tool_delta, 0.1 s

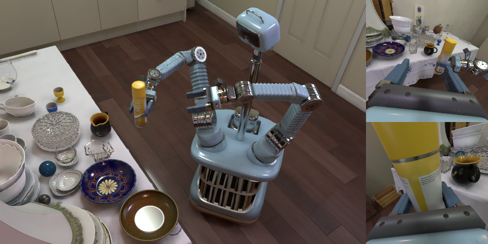R -166 1020 1169, -24 18 -95, -97 0 24, 65. L 61 884 1079, -97 26 -3, -3 0 100, 85. Camera 1855, 2 68 74, 100 -4 0

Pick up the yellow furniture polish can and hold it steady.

R499446530517500497490 L510507520500500500500
